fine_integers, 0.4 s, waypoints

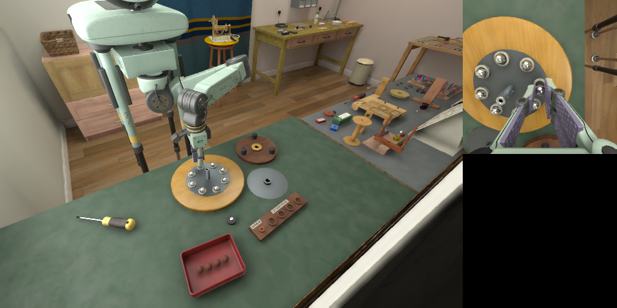R 539 17 64, 0 0 -100, -98 19 0, 16. Base. Camera 1083 -218 619, -61 43 -67, 56 83 2
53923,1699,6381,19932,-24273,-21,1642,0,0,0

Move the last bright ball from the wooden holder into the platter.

53976,1684,4607,19925,-24274,11,960,12,0,0
